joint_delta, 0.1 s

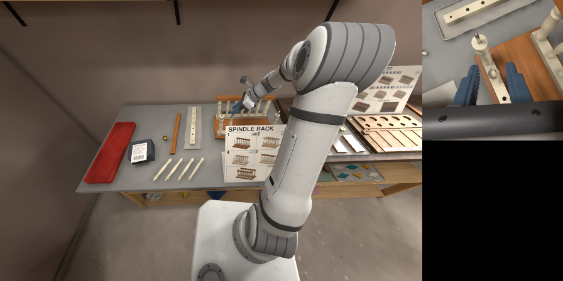R joints 6 23 106 46 56 -111, 589 81 225, 14 58 -80, 97 -24 0, 32. Torso joints 482. Base. Camera -1 156 706, 62 5 -79, 8 -100 0

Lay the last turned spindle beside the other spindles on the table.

R499500503503496498500
